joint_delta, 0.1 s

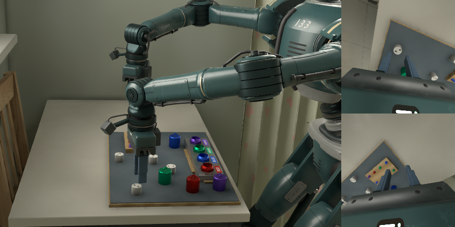R joints 91 42 -99 87 -89 82 -110, 518 -226 118, -1 0 -100, -43 -90 0, 40. L joints 90 31 -109 79 -86 72 -125, 530 179 63, -1 0 -100, 13 -99 0, 36. Torso joints 357. Base. Camera 625 1305 622, -13 -93 -33, -99 12 5

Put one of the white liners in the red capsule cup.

L490493499475495491504500 B500500500
